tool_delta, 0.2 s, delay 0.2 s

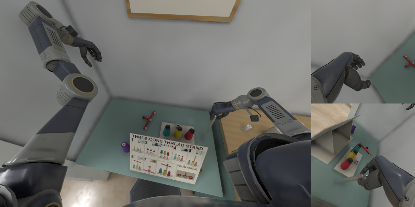R 363 564 330, 0 100 0, -98 0 18, 4, tips 15 32 124, 17 56 126, 7 45 63, -11 43 56, -22 42 51. L -338 305 538, 3 100 -5, -41 -3 -91, 50, tips 15 -15 124, 21 -79 126, 4 -79 125, -12 -80 122, -27 -82 109. Base. Camera 822, 0 78 62, 100 0 0

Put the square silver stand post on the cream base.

R478549463500500503496t502511497i502488496m500500500r500500500l500500500 L500500500500500500501t500500500i500500500m500500500r500500500 B500500500
